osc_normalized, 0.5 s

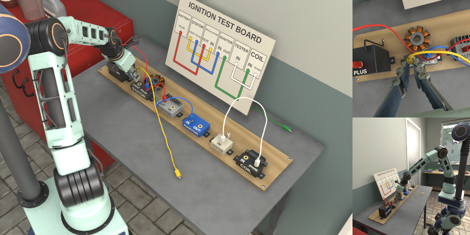R 428 446 103, 41 17 -90, 31 -95 -4, 12. Base. Camera -77 -603 1123, 38 56 -74, 83 -55 0

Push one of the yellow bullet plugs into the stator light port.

[0.028, 0.010, -0.015, -0.026, -0.050, 0.041, 1.00, 0.000, 0.000, 0.000]
